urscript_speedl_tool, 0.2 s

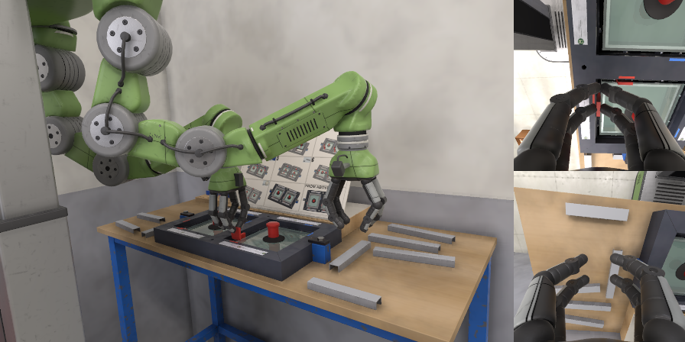R 186 230 704, 0 100 0, -84 0 55, 32, tips 18 -24 147, 18 24 146, -18 24 147, -18 -24 147. L -84 270 858, 0 100 0, 65 0 76, 0, tips 18 8 146, 18 -5 146, -18 -10 147, -18 8 147. Base. Camera 351, -1 16 99, 100 7 0

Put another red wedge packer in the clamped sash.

speedl(in_tool([0.000, 0.000, 0.000, 0.00, 0.00, 0.00]), a=5) # right
rq_move(192) # right
set_thumb([0.000, 0.000, 0.000]) # right
set_index([0.000, 0.000, 0.000]) # right
set_middle([0.000, 0.000, 0.000]) # right
set_ring([0.000, 0.000, 0.000]) # right
speedl(in_tool([0.000, 0.003, 0.009, 0.00, 0.00, 0.00]), a=5) # left
rq_move(255) # left
set_thumb([0.000, 0.000, 0.000]) # left
set_index([0.000, 0.000, 0.000]) # left
set_middle([0.000, 0.000, 0.000]) # left
set_ring([0.000, 0.000, 0.000]) # left
set_base([0.000, 0.000, 0.00])
